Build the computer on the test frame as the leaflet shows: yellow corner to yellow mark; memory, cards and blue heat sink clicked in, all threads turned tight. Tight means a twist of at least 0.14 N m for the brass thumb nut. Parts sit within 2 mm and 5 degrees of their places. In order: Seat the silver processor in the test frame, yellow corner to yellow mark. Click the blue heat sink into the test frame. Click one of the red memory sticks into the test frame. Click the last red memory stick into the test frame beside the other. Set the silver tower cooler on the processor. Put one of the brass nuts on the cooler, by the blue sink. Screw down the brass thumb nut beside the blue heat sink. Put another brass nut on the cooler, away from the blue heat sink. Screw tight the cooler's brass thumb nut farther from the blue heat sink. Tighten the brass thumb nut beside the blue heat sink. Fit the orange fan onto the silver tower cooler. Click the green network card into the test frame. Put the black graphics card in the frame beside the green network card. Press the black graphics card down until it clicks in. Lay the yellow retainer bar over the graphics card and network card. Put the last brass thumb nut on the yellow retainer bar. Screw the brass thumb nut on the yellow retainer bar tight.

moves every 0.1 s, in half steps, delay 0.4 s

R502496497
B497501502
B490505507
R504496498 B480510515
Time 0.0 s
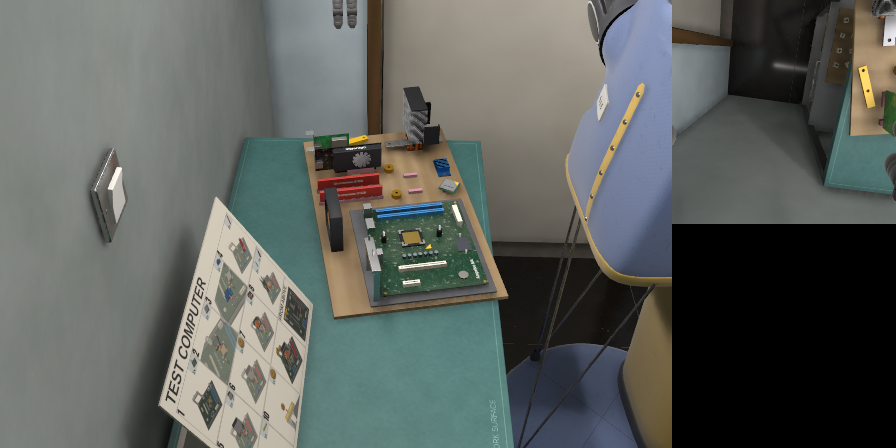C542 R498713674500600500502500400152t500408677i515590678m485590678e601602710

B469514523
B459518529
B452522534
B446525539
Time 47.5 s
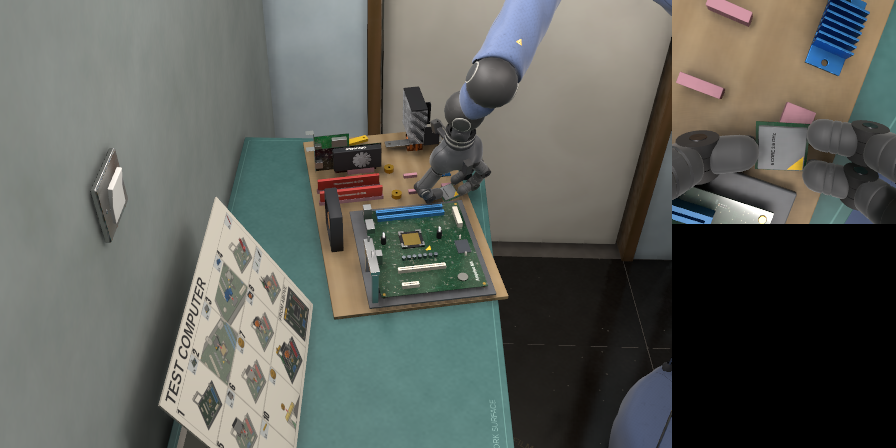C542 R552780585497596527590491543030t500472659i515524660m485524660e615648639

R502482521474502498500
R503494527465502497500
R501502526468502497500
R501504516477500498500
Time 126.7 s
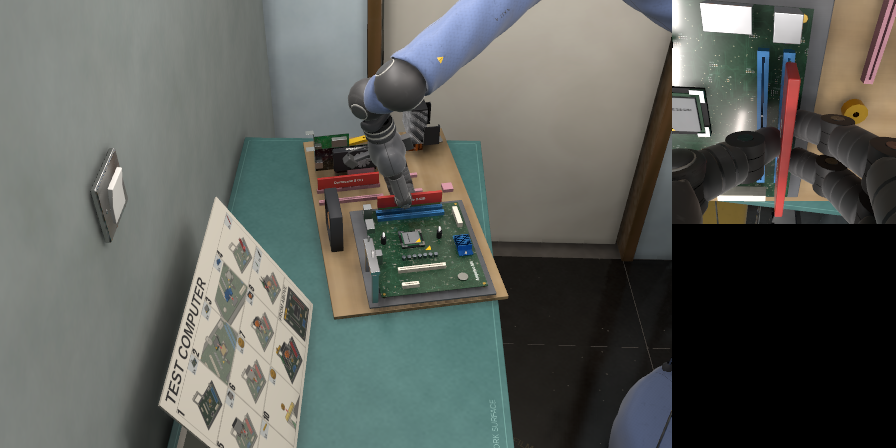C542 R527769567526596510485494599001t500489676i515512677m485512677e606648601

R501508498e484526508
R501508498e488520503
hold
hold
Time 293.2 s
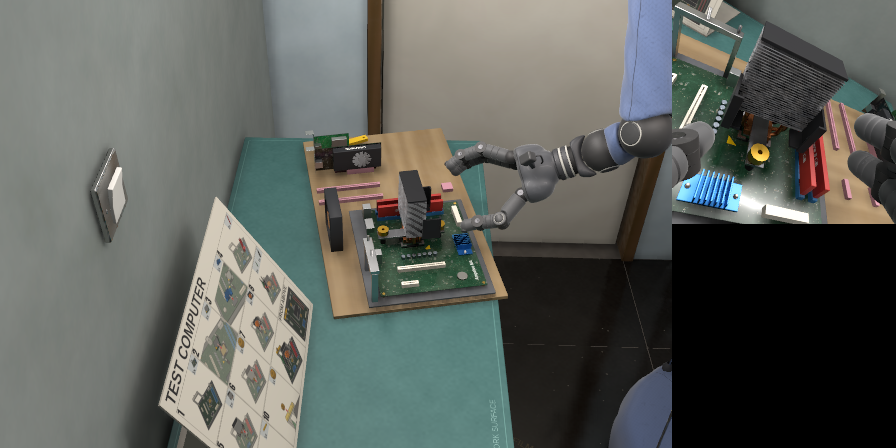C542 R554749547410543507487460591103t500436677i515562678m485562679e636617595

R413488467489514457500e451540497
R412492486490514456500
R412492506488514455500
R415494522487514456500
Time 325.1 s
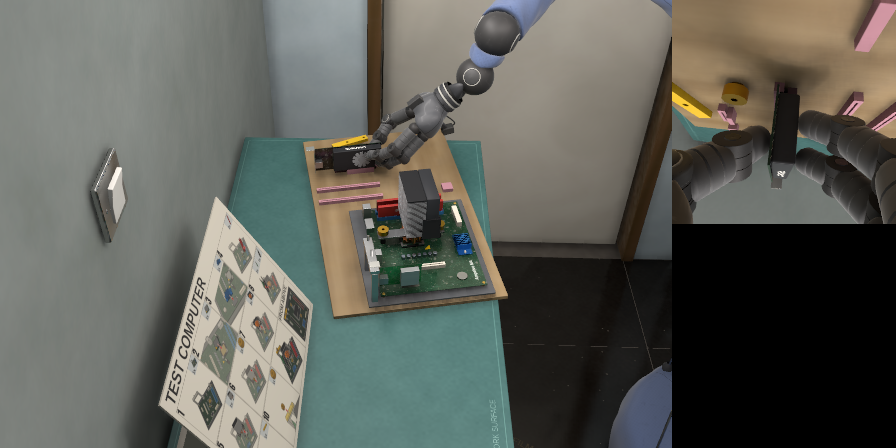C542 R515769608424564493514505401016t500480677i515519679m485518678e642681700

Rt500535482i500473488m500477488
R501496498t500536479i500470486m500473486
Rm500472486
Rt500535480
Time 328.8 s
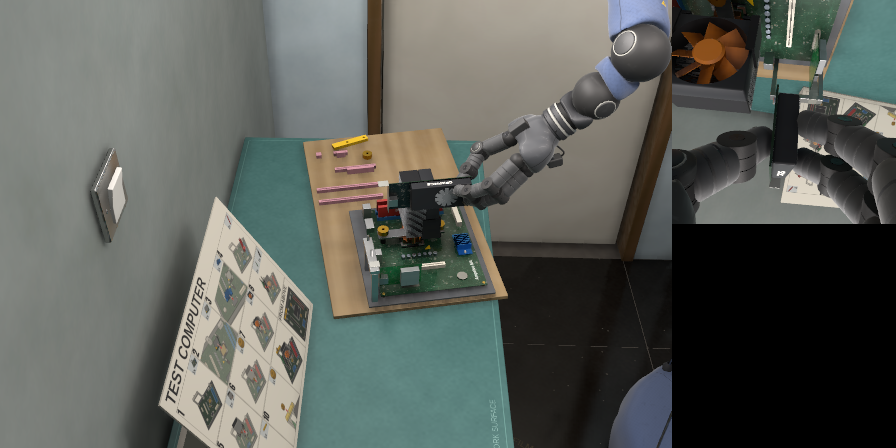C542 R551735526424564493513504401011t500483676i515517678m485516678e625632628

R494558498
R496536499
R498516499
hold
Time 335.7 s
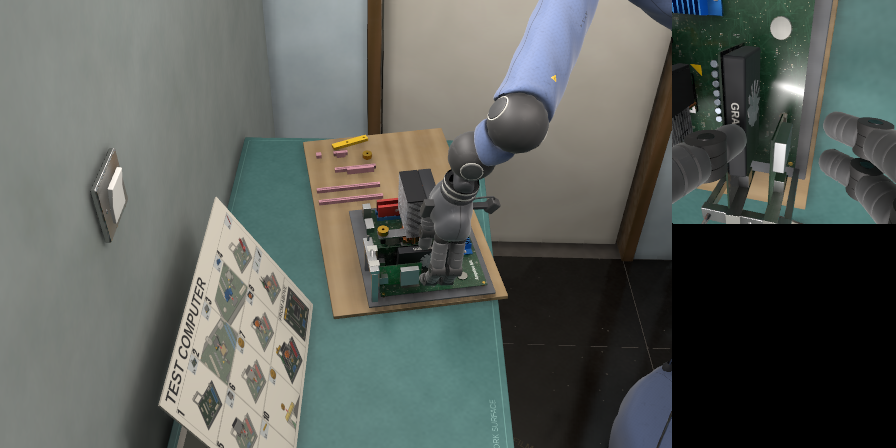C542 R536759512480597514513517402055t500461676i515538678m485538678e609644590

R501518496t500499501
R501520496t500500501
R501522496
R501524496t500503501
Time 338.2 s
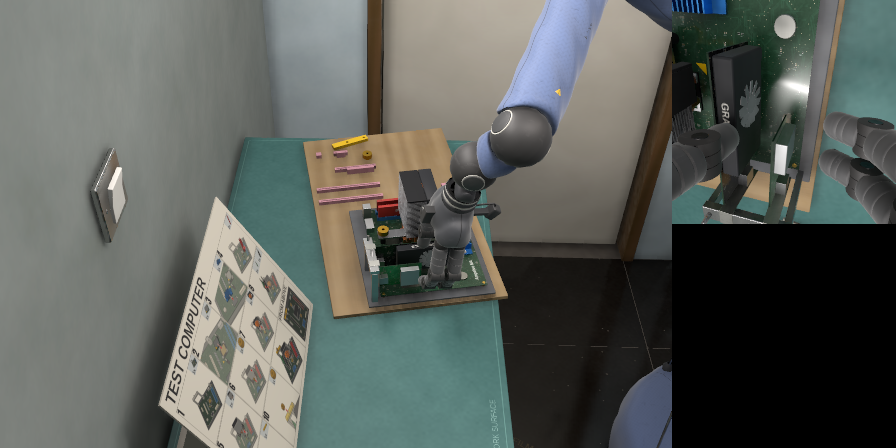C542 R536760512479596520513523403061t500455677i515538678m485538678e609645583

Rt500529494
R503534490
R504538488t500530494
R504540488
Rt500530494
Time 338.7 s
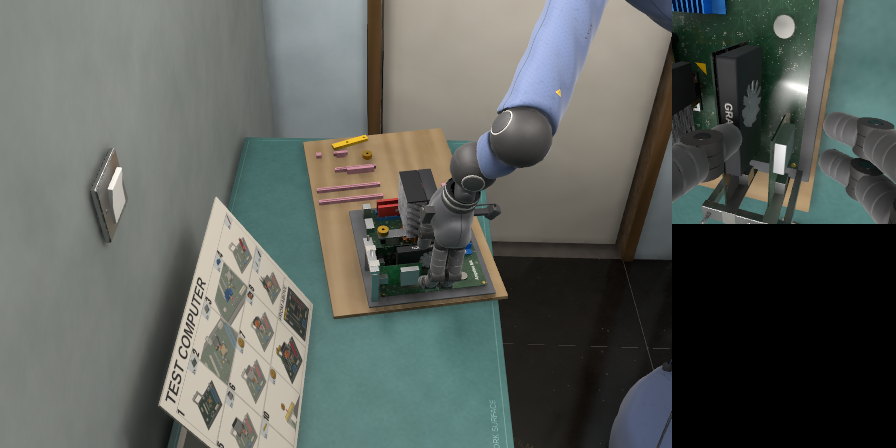C542 R536760512479596520513523403058t500457677i515538678m485538678e609645583

Rt500531493
hold
hold
R503542485
R503546485t500531493
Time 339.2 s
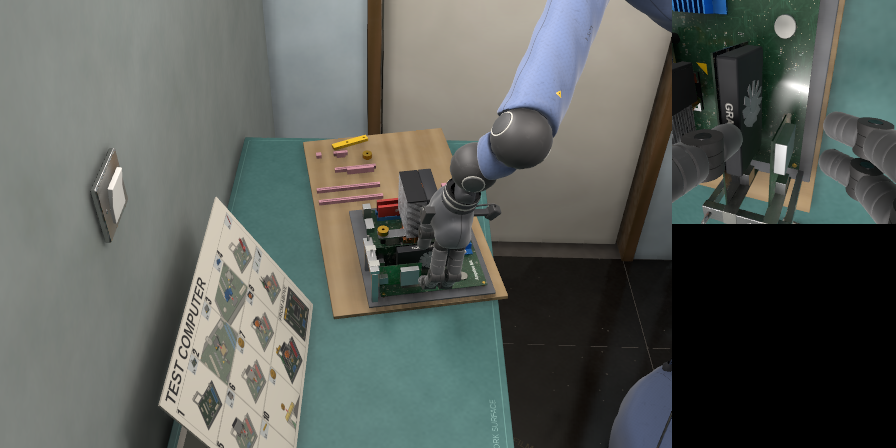C542 R536760512479596520513523404058t500458677i515538678m485538678e609645582

hold
hold
hold
R503544490
R503544492
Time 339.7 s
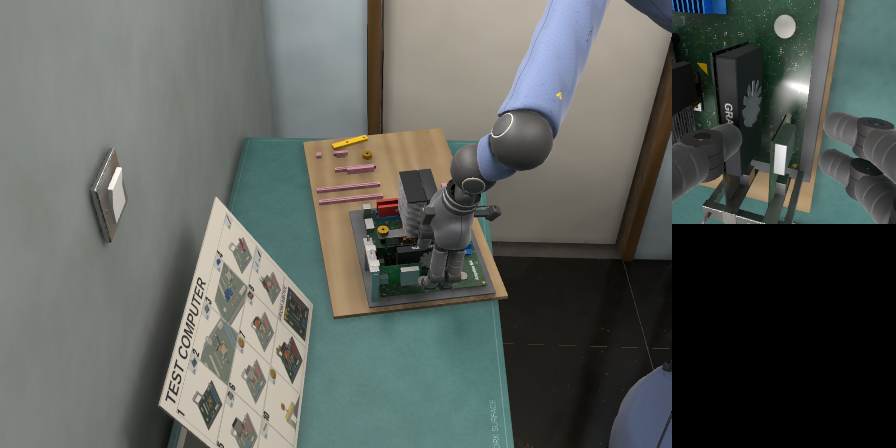C542 R536760512479595521512524404059t500457677i515538678m485538678e609645581

hold
Rt500532493
hold
hold
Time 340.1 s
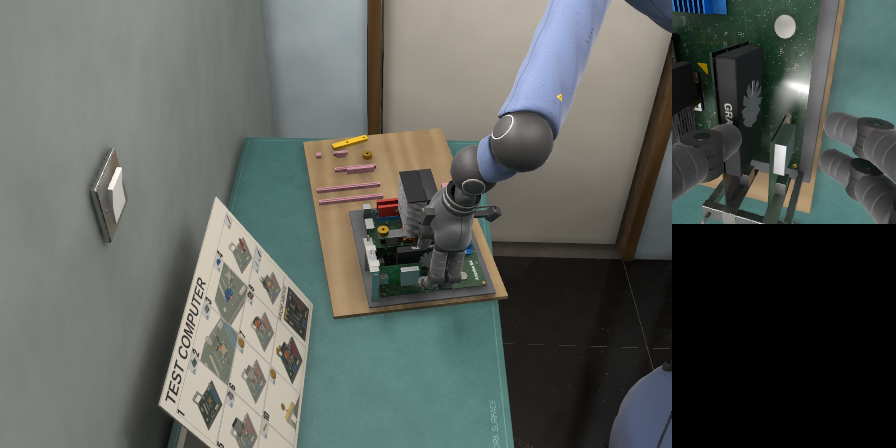C542 R536760512479595522512524404058t500458677i515538678m485538678e609645581

R503544492
R502544494
R504544495t500531493
R504544495e477524562
Rt500529494
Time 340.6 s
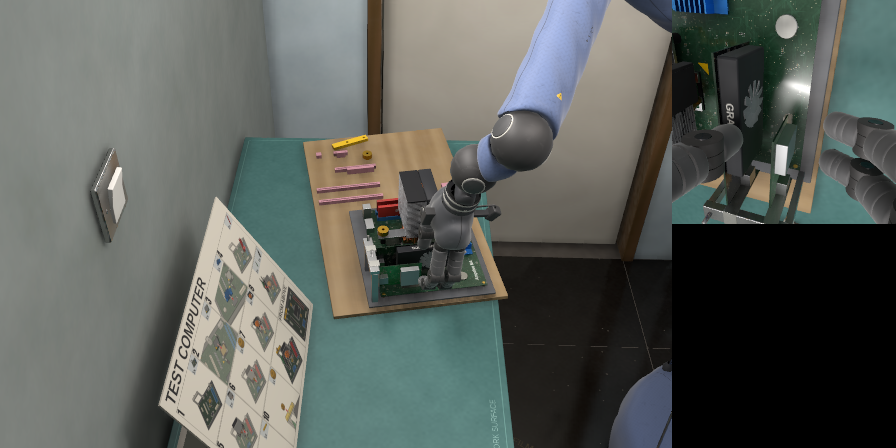C542 R536760512479595521513524404057t500459676i515538678m485538678e609645582

hold
Rt500527495
hold
Rt500526496
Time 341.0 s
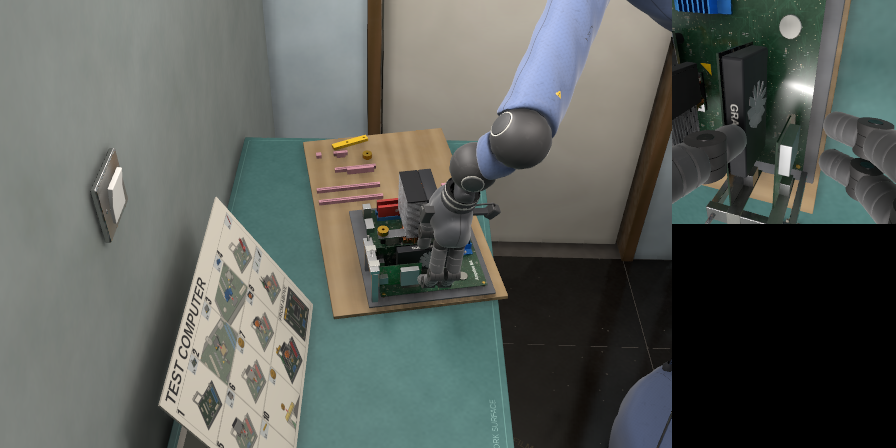C542 R536760513479595521513524404054t500461675i515538678m485538678e610644582

hold
Rt500525497
R503548492487500498500
R503550492490500497500t500525497
R504552491492498497500t500524497
R502552494492498497500
R502552497491498499500
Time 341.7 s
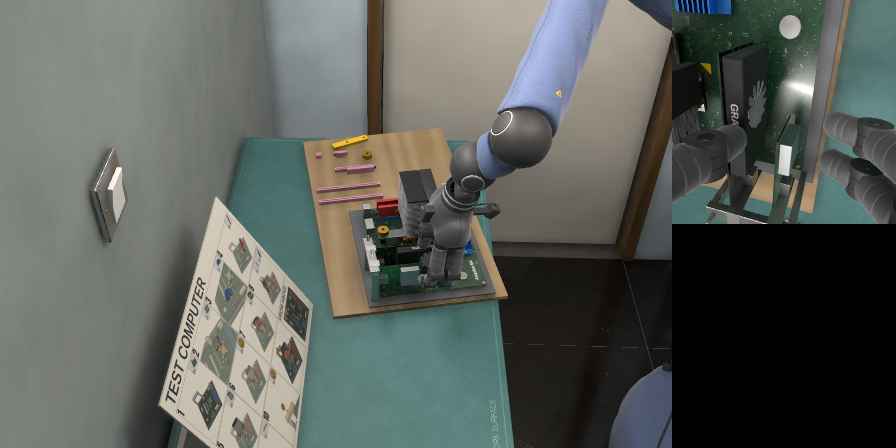C542 R536760513479595522512525404054t500462676i515538678m485538678e610644581

R502552497491500499500t500524497
hold
hold
Rt500524496
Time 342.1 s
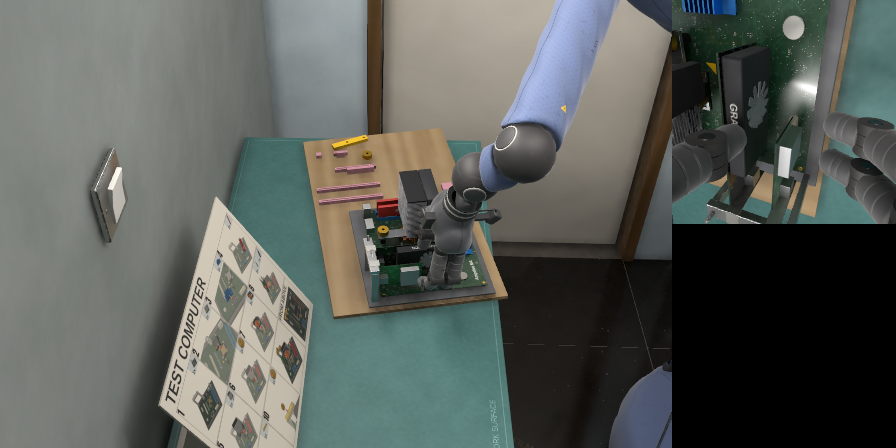C542 R536761513478593528512532406055t500461677i515538678m485538678e610644575

hold
hold
R502532501t500523496
R502514504
R500498503
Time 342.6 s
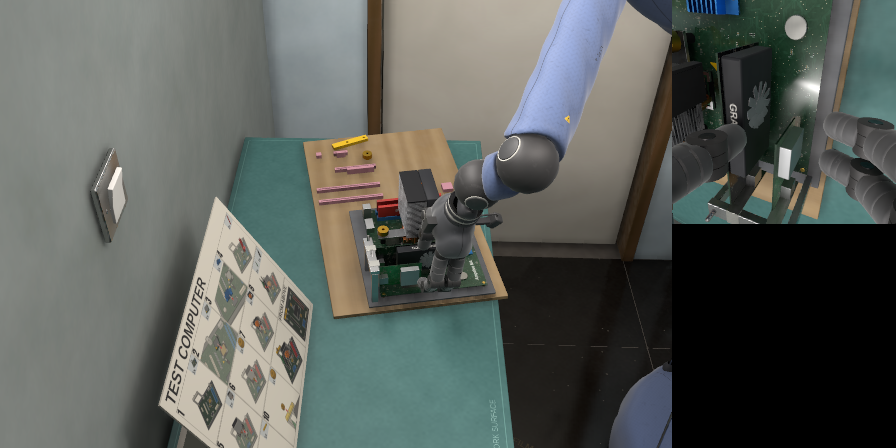C542 R536761513477592531512534407055t500461677i515538678m485538678e611645572

R501482498t500519496
R505478494t500514497
R506478495t500496501
R505484496t500483503
R502492497t500481503e500498503
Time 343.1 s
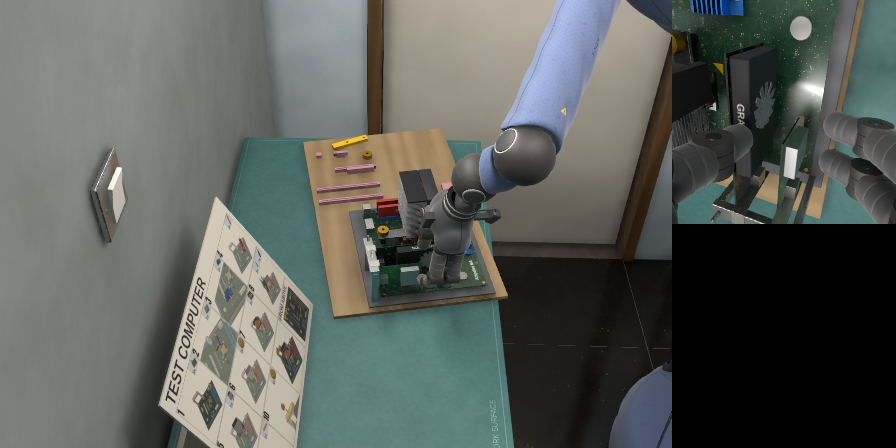C542 R535760514478593529512532406048t500468677i515538678m485538678e611644576

Rt500486502
hold
Rt500497500
hold
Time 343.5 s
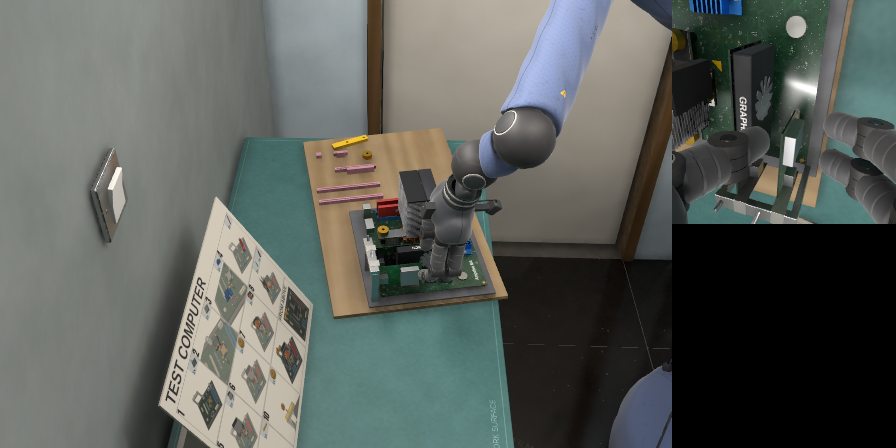C542 R536757513479595524513527405041t500475675i515538678m485538678e611642580

R503500500
R503502500
hold
hold
hold
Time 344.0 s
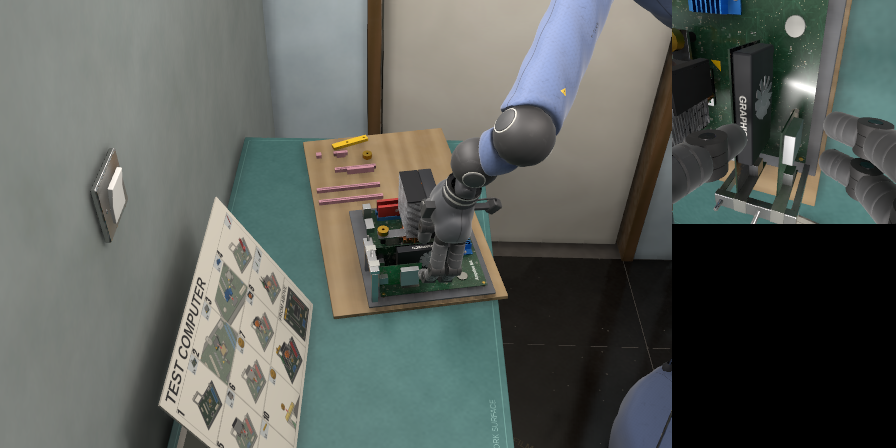C542 R536756513479595523513526404055t500460677i515538678m485538678e612642580

R510492507495498511500t500509500i500491500m500491500
R519484514490496525500t500512500i500487500m500487500
R530476527482492539500t500513500i500487500m500487500
R539478531478490548500t500504499i500497499m500497499
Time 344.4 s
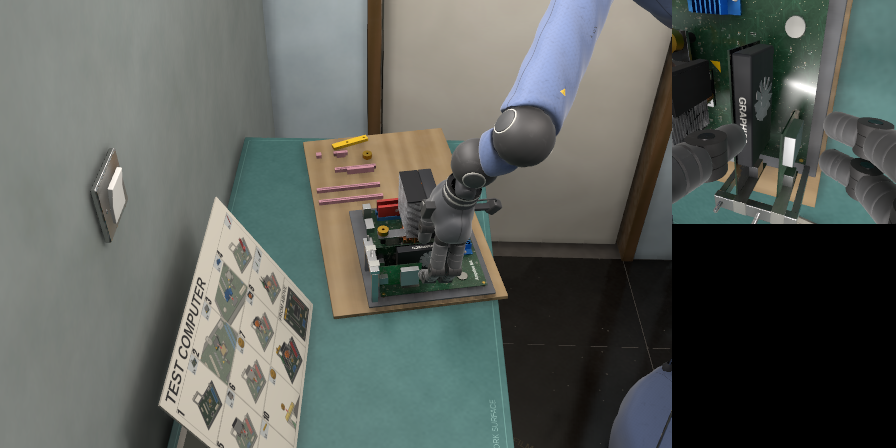C542 R536757513479595523513526404055t500460677i515538678m485538678e612642581

R540490536475492551500t500513496i500490497m500490497e529476614
R539506535477492550500t500504499i500497499m500497499e521488591
R532514531480492542500t500513496i500489497m500489497e510500569
R525516523484494533500t500497502i500501501m500501501
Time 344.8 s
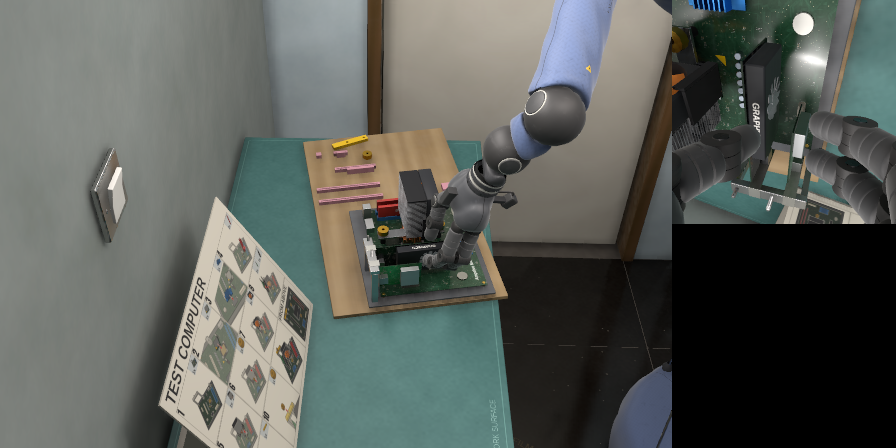C542 R540753518454588511511518402031t500473677i515526678m485526678e617635601

R518512516490496525500t500504499i500496499m500497499
R513508509493496517500t500494503i500504502m500504502
R508504503
R504500501
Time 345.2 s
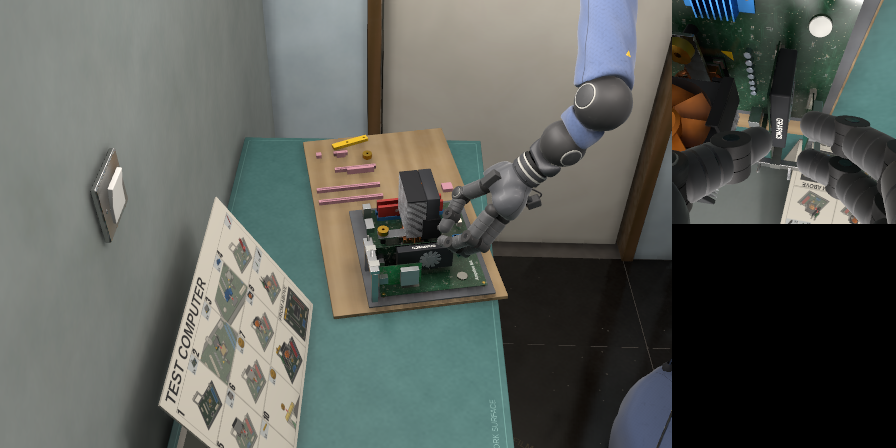C542 R547755524429570496512507401014t500482674i515519676m485519676e620633616

hold
Rt500499500
R501498498
hold
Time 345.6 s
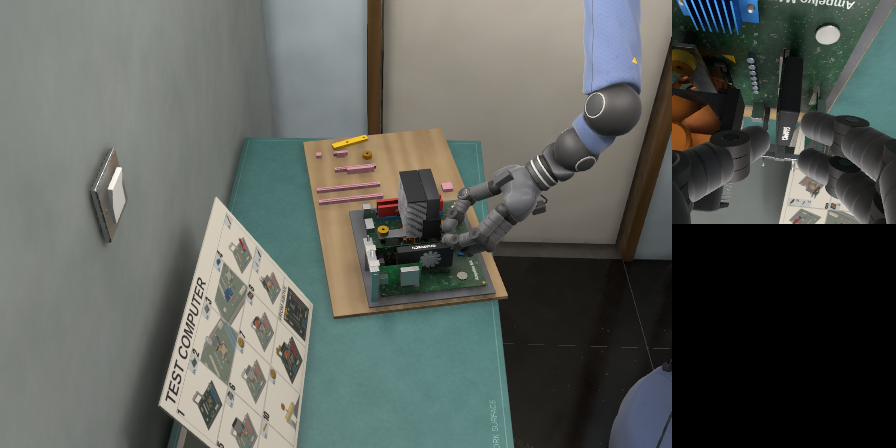C542 R548756526424564492514505401023t500477677i515522678m485522678e620634618

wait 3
R498512496499500502500
R496528495496498502500
R495538496
R494538498497498500500e477528501
R497528498e484520498
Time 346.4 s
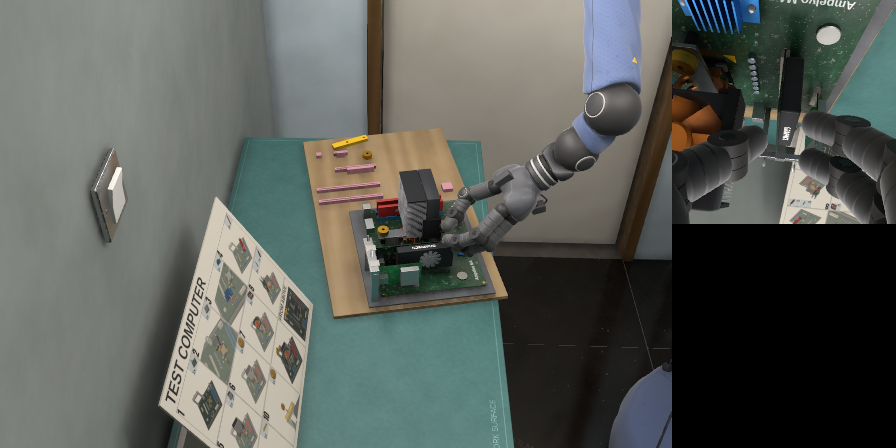C542 R548757526424564492514505401024t500476677i515522678m485522678e619635618

R500518497
R502508497
hold
R501498498
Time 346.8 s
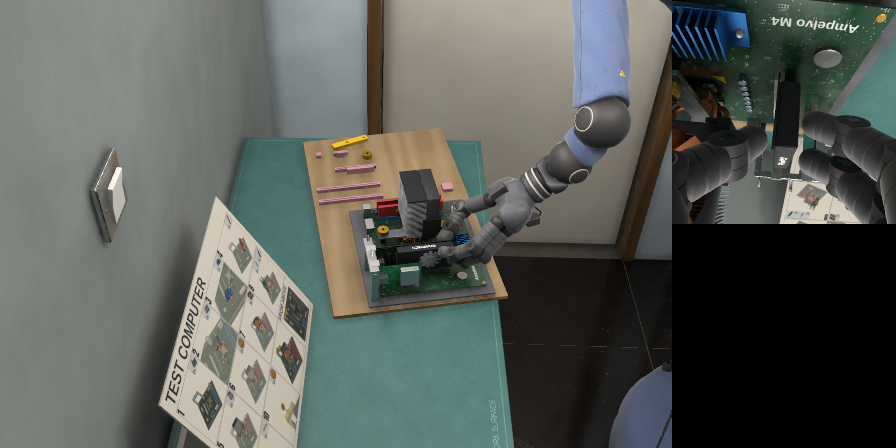C542 R546764525423564490515502401024t500476677i515522678m485522678e615640617

hold
Rt500504500i500496500m500497500
Rt500505500m500496500
Rt500505500i500495500m500496500
Rt500505500i500495500m500496500
Rt500500499i500501500m500496500
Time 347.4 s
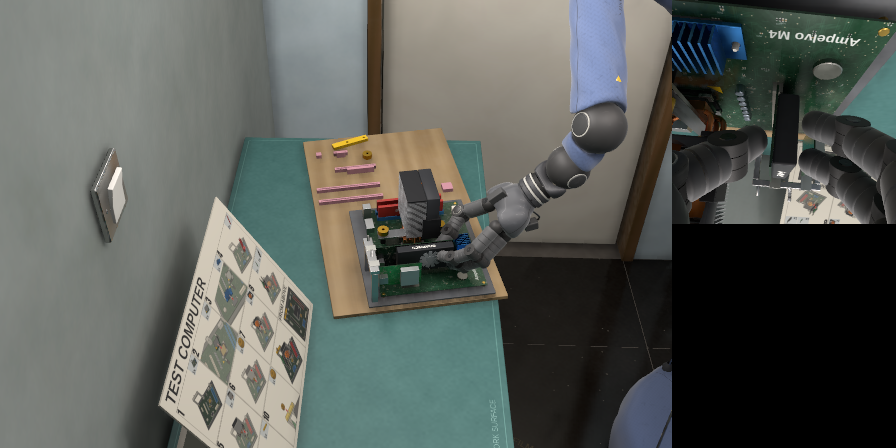C542 R546766525423564490515502401023t500477677i515522678m485522678e614641617

Rt500499500i500501500m500495500
Rt500507497i500495498m500497498
Rt500519493i500486495m500489495
Rt500528487i500479492m500482492
Rt500528486i500478491m500479491
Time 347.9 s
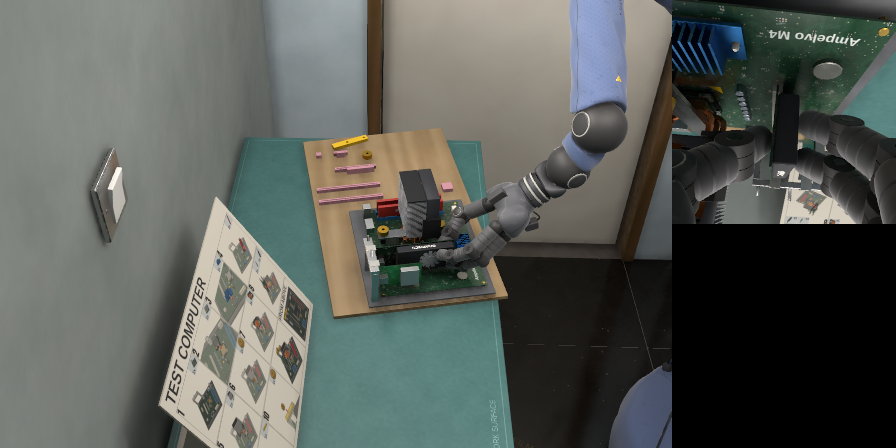C542 R546766525423564490515502401016t500480677i515519678m485517678e614641617

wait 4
R502496497
R502494497
hold
R502492497
hold
hold
R502494497t500514494i500489496m500490496
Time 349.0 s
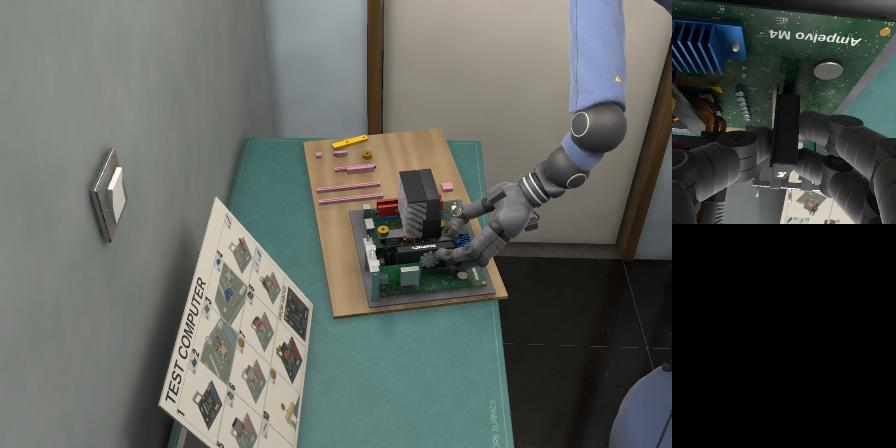C542 R546766525424564490515502401012t500483676i515517678m485516677e614641618

R502496497t500499500i500499500m500499500
Rt500499500i500501500m500501500
Rt500498500i500503500m500503500
R501498498t500498500i500504500m500504500
hold
Rt500499499i500501500m500501500
hold
R503494500t500499500m500501500
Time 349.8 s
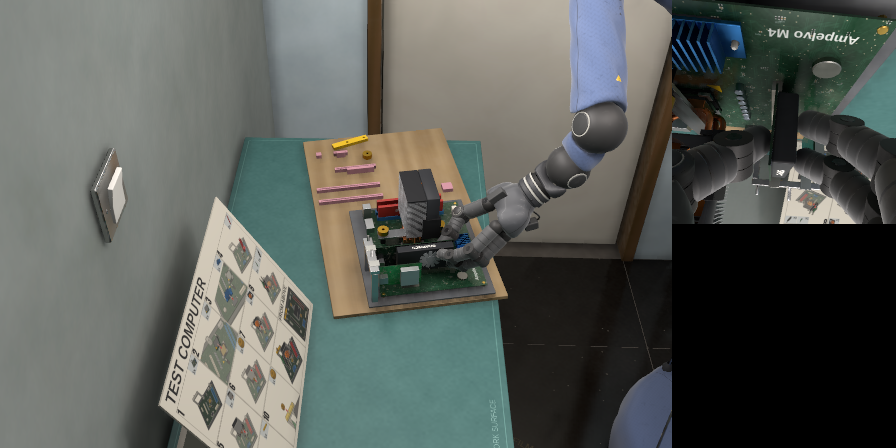C542 R546765525423564490515502401017t500479677i515519678m485519678e614641617

R508474499t500498500i500501500
R513448499
R513418499t500499500e542460523
R507402500e553452529
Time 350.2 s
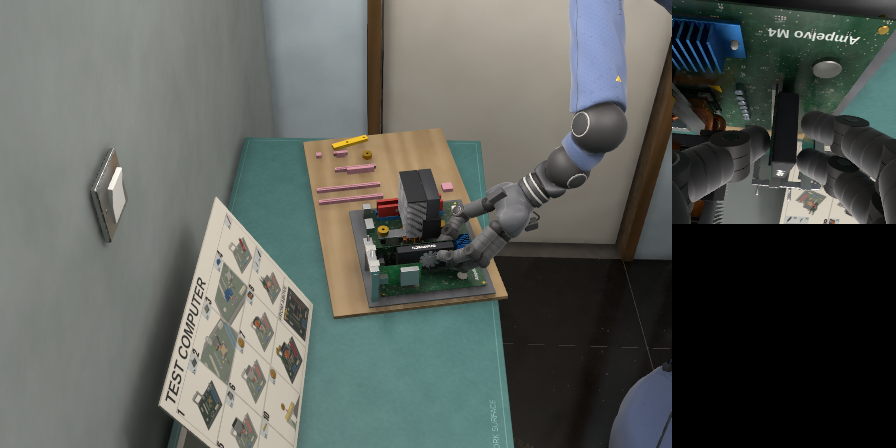C542 R546765525423564490515502401020t500478676i515522678m485521678e614641618

R504404498e548460529
R501420498e537472527
R500442497
R501462498
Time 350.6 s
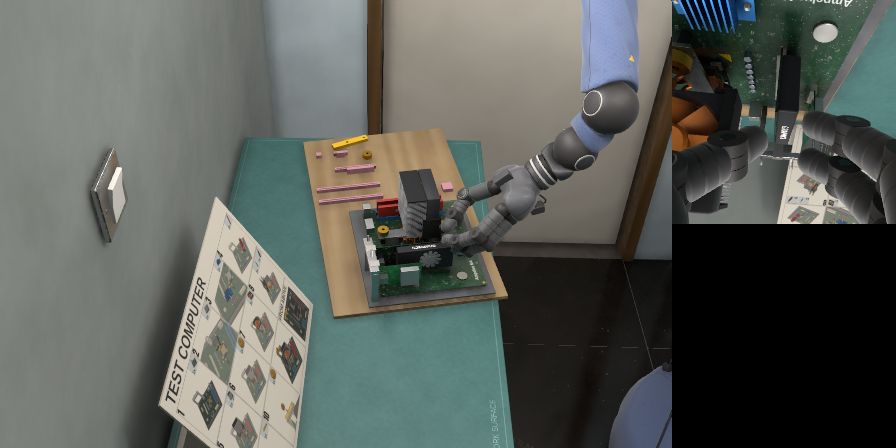C542 R548750525423563490515502401023t500477676i515522678m485522678e623632622

R501480498
hold
hold
R502498497
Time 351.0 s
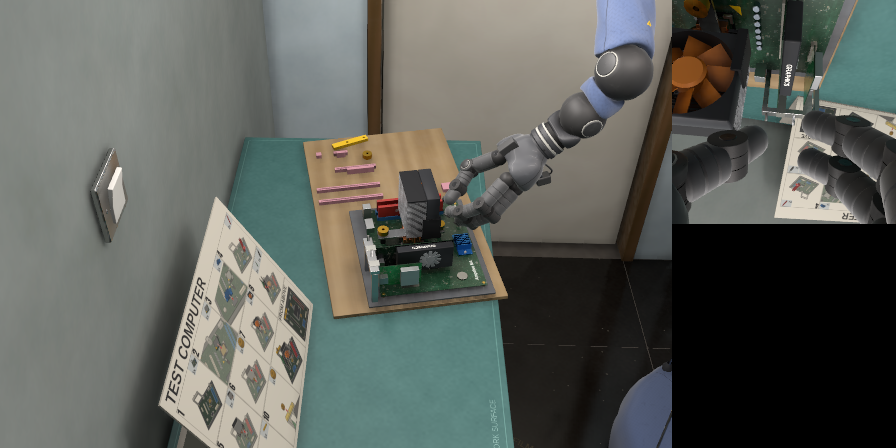C542 R548738525424564490515502401023t500477676i515522678m485522678e629628625

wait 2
Rt500496502i500503501m500504501
Rt500480506i500519505m500520505
Rt500456507i500543506m500543506
Rt500445501i500553501m500558500
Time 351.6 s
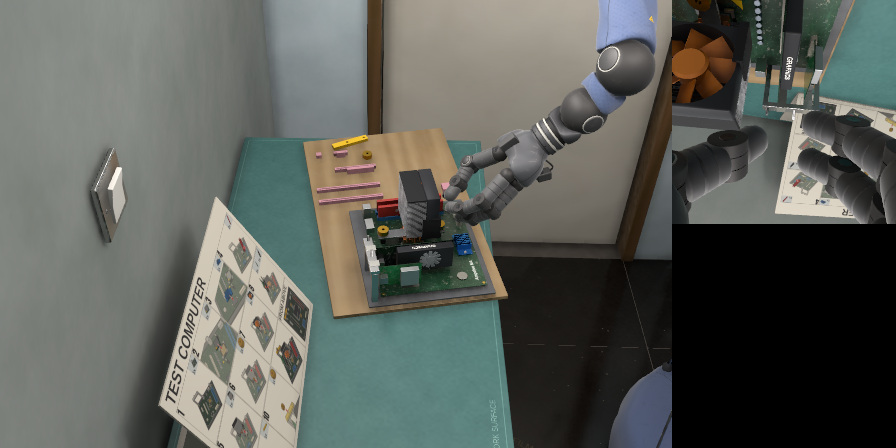C542 R548737525423564490515502401023t500477676i515522678m485522678e630627626

Rt500453495i500549495m500545496
Rt500471493m500530494
Ri500515495
hold
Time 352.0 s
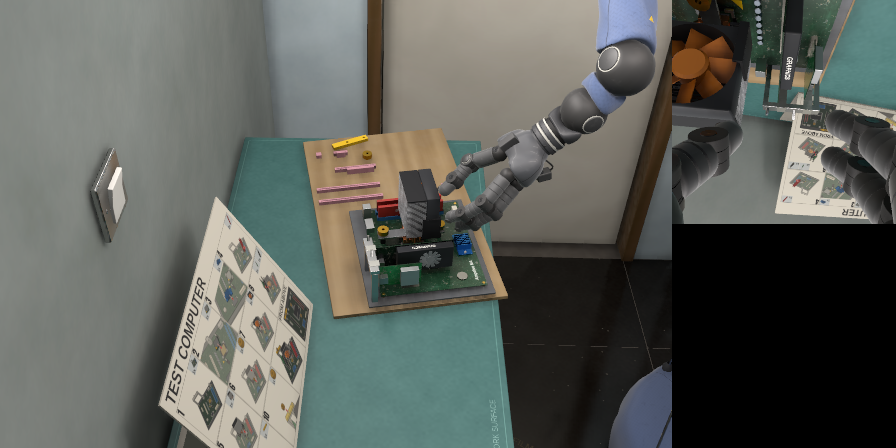C542 R548737525423564490515502401101t500437684i515560685m485561684e630627626

Ri500502499m500502499
R500492510501500498500t500508500i500492500m500492500
R498484530502498494500t500512499i500488500m500488499
R495482558501496488500t500511499i500488500m500489499e521514584
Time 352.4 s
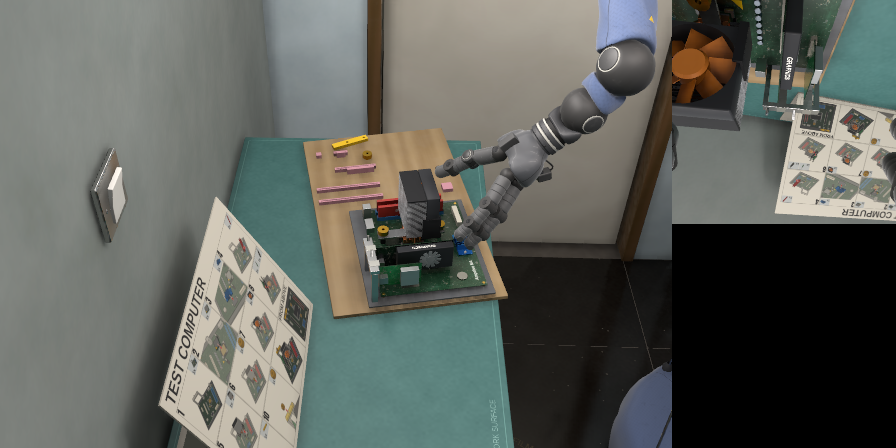C542 R548737525423564490515502401152t500409677i515589678m485590679e630627626

R492490583503494482500t500508499i500489499m500490499e525524609
R490500599502494480500t500507500i500489500m500488500e526534618
R490506603504494478500t500506500i500488500m500488500e526540615
R489508601504494478500t500506500i500488500m500488500e527540603
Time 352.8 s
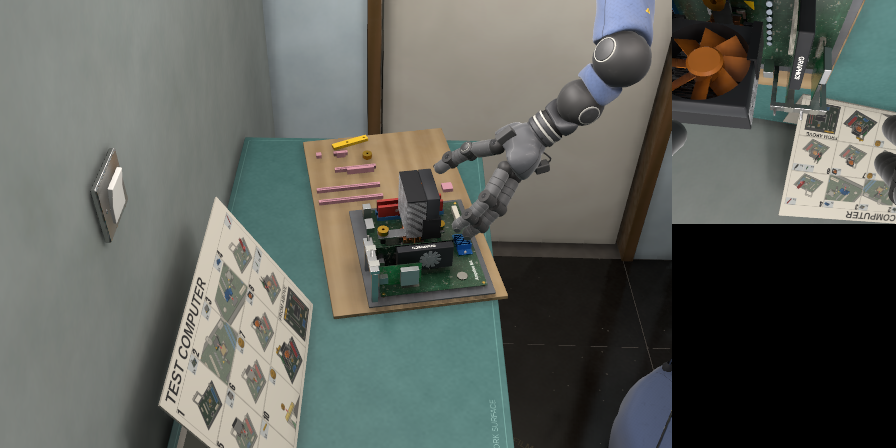C542 R548735530425566490516503401139t500418677i515580678m485580679e631627630

R489506601505494476500t500507500i500488500m500488500e528538591
R488506602506494477500t500508500i500488500m500488500e529534580
R490508603506494477500t500508500i500488500m500488500e527532569
R484508602505494479500t500509500i500488498m500488498e522528555
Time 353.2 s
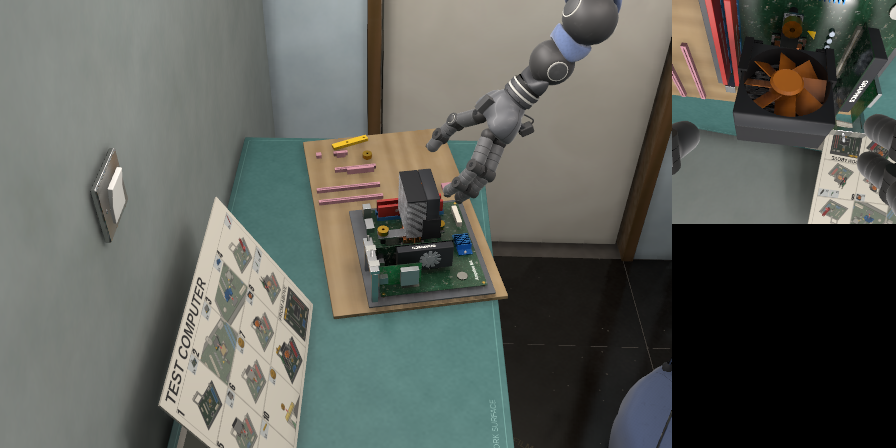C542 R545736554438578488522502402115t500428677i515565678m485565678e639635659

R473508599506494477500t500509500i500488493m500488493e512526541
R461508595506494477500t500510500i500488487m500488488e499522522
R452508591508496479500t500510500i500487485m500487485e486516505
R445508586508496479500t500510499i500489489m500489489e474514491
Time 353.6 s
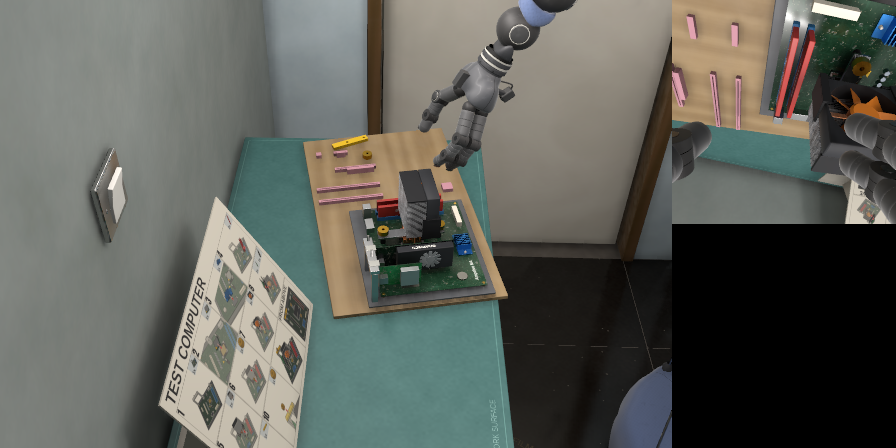C542 R542738577452587488527501404091t500437677i515550678m485550678e645641674

R439506582508494479500t500511492i500490494m500489494e454532489
R434508581510494480500t500512486i500491498m500491498e445532477
R433510580510496480500t500512483i500489499m500489499e444516457
R432508577510496480500t500511489i500495500m500494500e444504437
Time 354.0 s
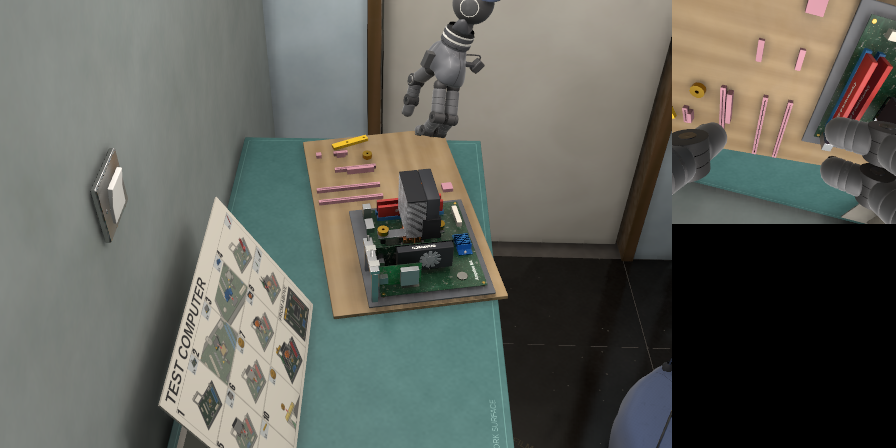C542 R533741597468594490531501405062t500449677i515533662m485533662e643645676

R432504577510494480500t500509495i500495500m500495500
R435514576510494483500t500507499i500497500m500497500
R439532572512496484500t500506500
R450558560509496487500t500505500
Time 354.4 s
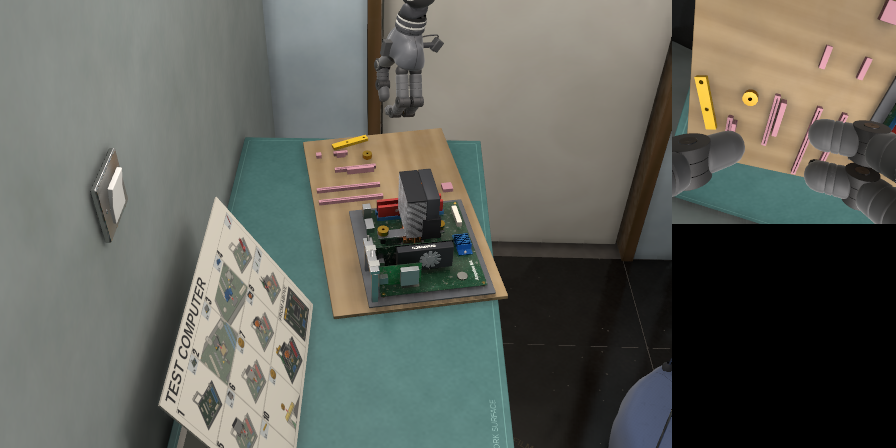C542 R519743615484598493536500407035t500465660i515522660m485522660e632649668

R465582539507496490500t500506500
R484590523t500505500e456550486
R494584508506500499500t500501500i500499500m500499500
R500564500t500502498i500497499m500497499
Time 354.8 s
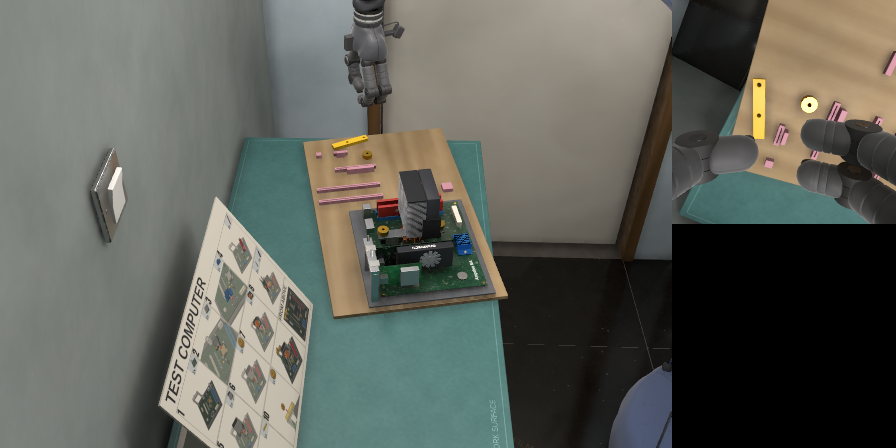C542 R507749629496600498539499408025t500472659i515520660m485520660e622651656

R502548497t500501500i500499500m500499500
R501526498t500502500i500501500m500501500
R502508497
hold
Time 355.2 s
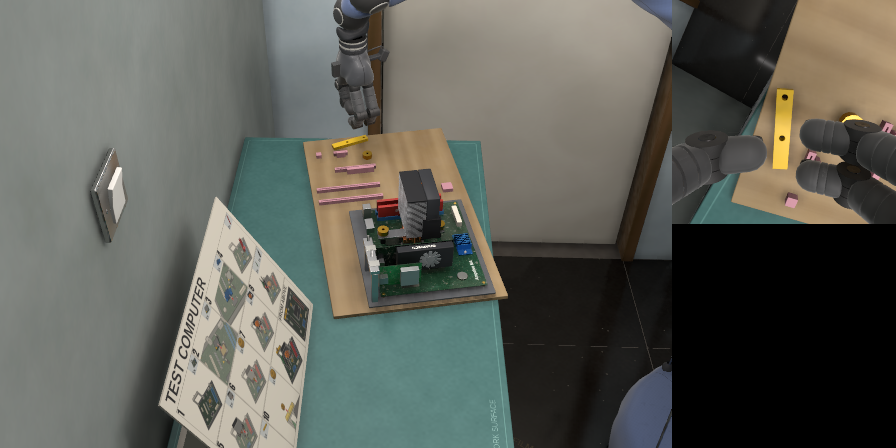C542 R503769634500600500540500408019t500477658i515519660m485519660e612662653

hold
hold
hold
R501518498e489532512
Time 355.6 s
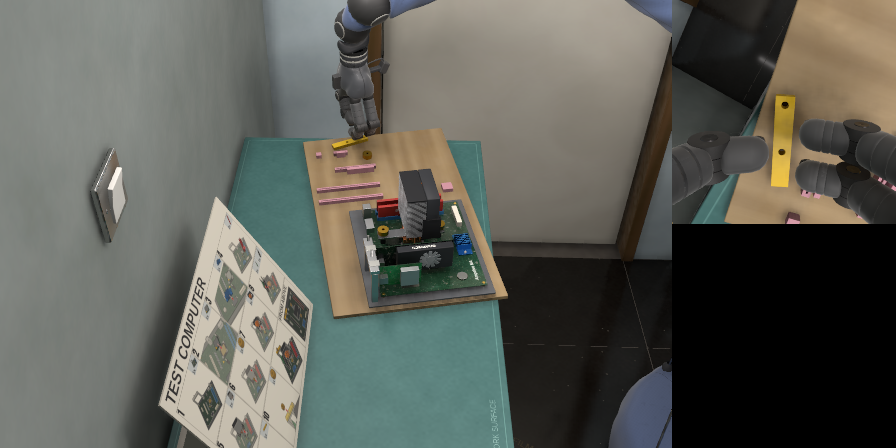C542 R503773634500600501540501408018t500479658i515519660m485519660e612664654

R501538498497500500500e484550523
R502542501e484546518
R503528500
R504510495
R502500497
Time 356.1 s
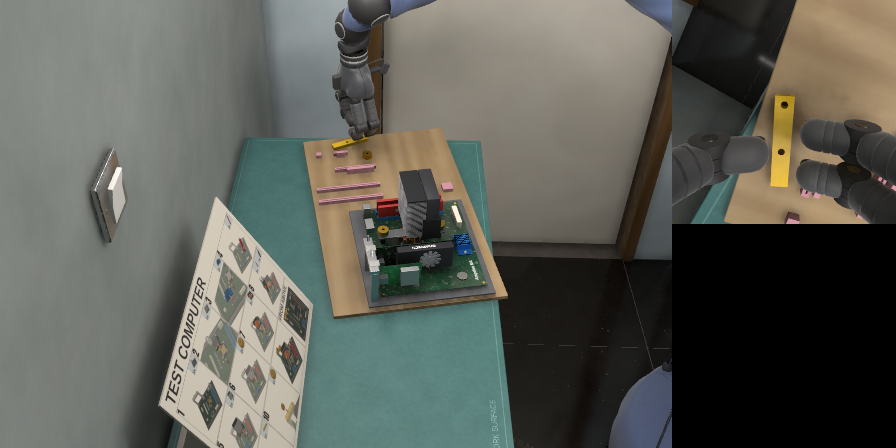C542 R503774633500600501540501408018t500479658i515520660m485519660e611666655

hold
hold
Rt500504500i500496500m500496500
Rt500505500i500495500m500495500
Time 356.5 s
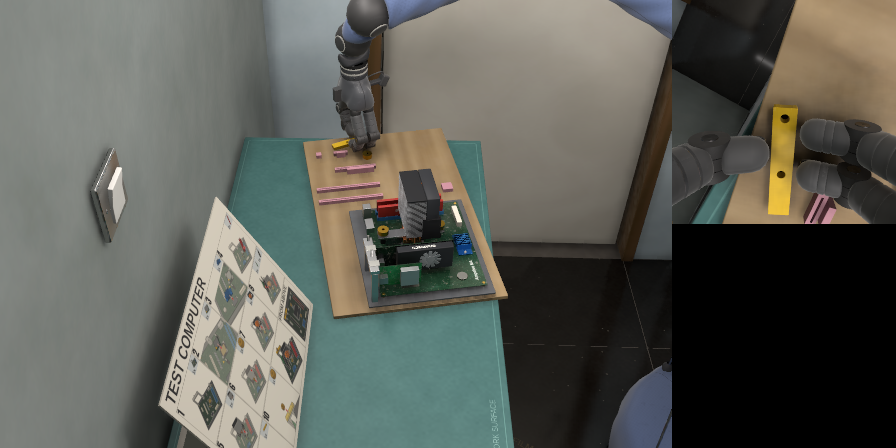C542 R503781634500600499540500408018t500479658i515520660m485519660e610671659

Rm500495500
Rt500504500i500495500m500495500
Rt500498500i500495500m500499500
Rt500500499i500499499m500499499
Rt500502498i500499499m500498499
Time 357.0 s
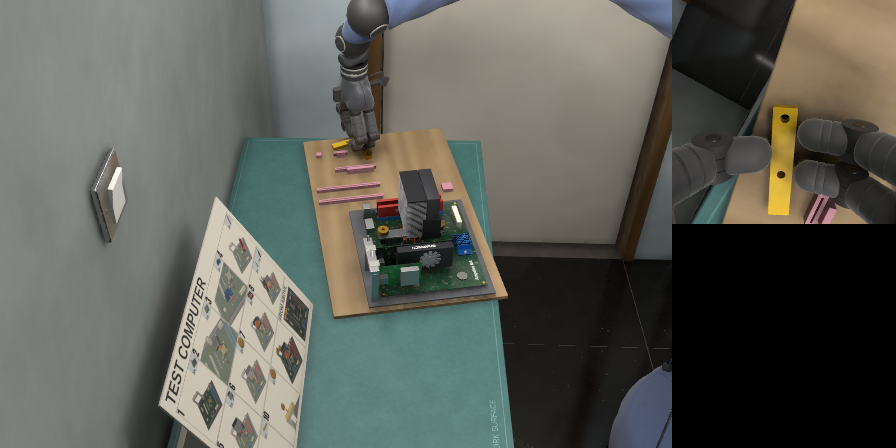C542 R503781634500600499540500408011t500482658i515516660m485516660e610671659

Rm500498499
Rt500504498i500499499m500497499
Ri500498499
Rt500505498
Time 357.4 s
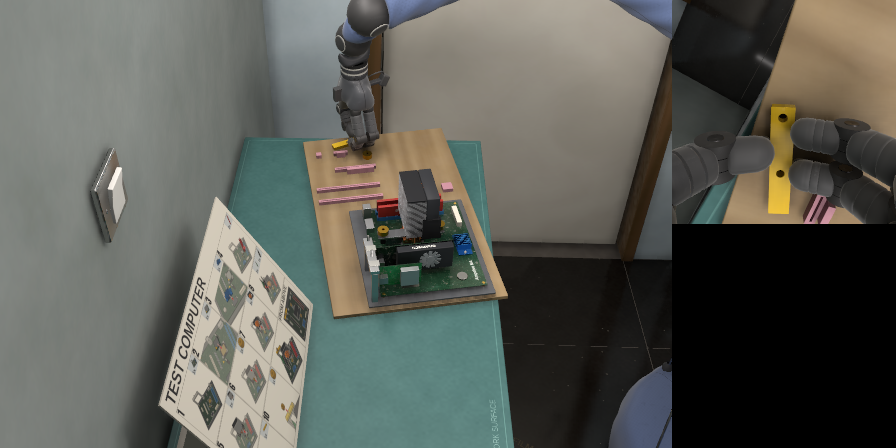C542 R503781634500600499540500408009t500482658i515513660m485514660e610671659

R501496498i500497499
Rm500496499
Rt500506497i500496498m500495498
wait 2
R501472491500496500500t500507496i500494498m500494497
